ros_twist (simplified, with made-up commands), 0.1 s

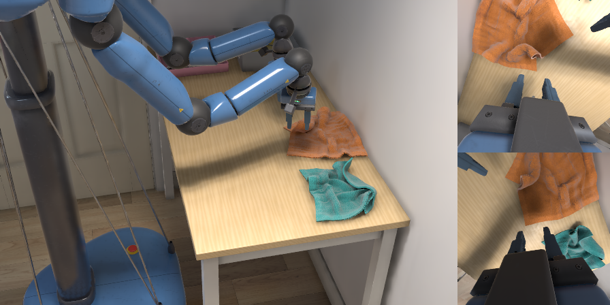R 609 -78 122, 11 14 -98, 92 -38 5, 40. L 623 76 123, 10 -14 -98, -94 -35 -5, 40. Base. Camera 109 -1451 1093, 17 79 -60, 98 -21 0

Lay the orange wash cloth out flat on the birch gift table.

right_twist: {linear: {x: 0.004, y: 0.012, z: -0.043}, angular: {x: -0.09, y: 0.02, z: 0.00}}
right_gripper: {position: 0.040}
left_twist: {linear: {x: 0.012, y: -0.003, z: -0.044}, angular: {x: 0.10, y: 0.07, z: 0.00}}
left_gripper: {position: 0.040}
cmd_vel: {linear: {x: 0.000, y: 0.000}, angular: {z: 0.00}}
